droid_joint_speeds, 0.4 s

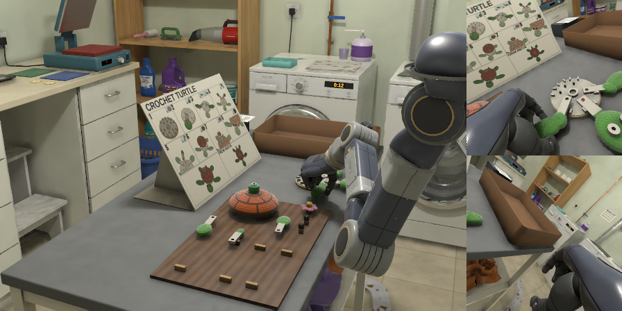R joints 66 -32 -15 132 15 -47 -27, 324 -381 46, 28 -20 -94, 77 -54 34, 27, tips 15 18 124, 15 75 125, 6 44 74, -10 40 66, -21 39 60. L joints 4 22 -57 100 -9 -76 65, 449 -75 32, 8 -31 -95, -100 -5 -7, 15, tips 15 -27 124, 15 -69 125, 6 -45 63, -10 -43 56, -22 -42 51. Torso joints 553. Base. Camera -176 1064 597, 59 -73 -35, -78 -63 0

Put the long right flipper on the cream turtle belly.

[0.00, 0.00, 0.00, 0.00, 0.00, 0.00, 0.00, 0.72, 0.000, 0.000, 0.000, 0.000, 0.000, 0.000, 0.000, 0.000, 0.000, 0.000, 0.000, 0.000, 0.000, 0.000, 0.000, 0.05, -0.08, -0.02, 0.00, -0.07, 0.10, -0.02, 1.00, 0.000, 0.000, 0.000, 0.000, 0.000, 0.000, 0.000, 0.000, 0.000, 0.000, 0.000, 0.000, 0.000, 0.000, 0.000, 0.000, 0.000, 0.000, 0.000]
